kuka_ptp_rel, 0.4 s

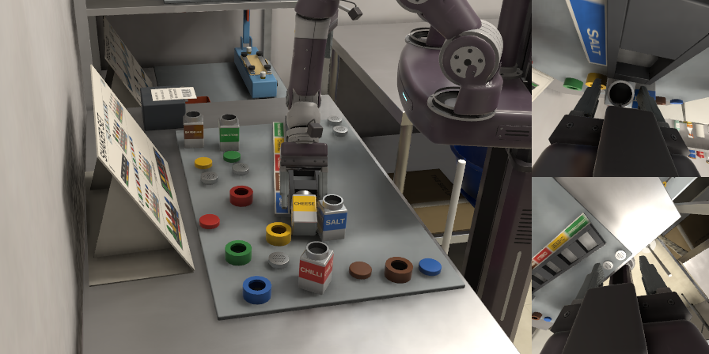R joints 16 7 26 124 0 23 3, 324 -262 185, 0 0 -100, -32 -95 0, 66. L joints -18 42 35 99 -65 43 -5, 355 239 55, -5 66 -75, -100 -7 0, 66. Torso joints 750. Base. Camera 377 1403 796, 4 -86 -51, -100 -6 2

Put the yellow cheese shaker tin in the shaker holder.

L: PTP_REL {A1 0.14, A2 0.16, A3 -0.05, A4 -0.09, A5 0.04, A6 0.05, A7 -0.14}
L: GRIP(44.4)
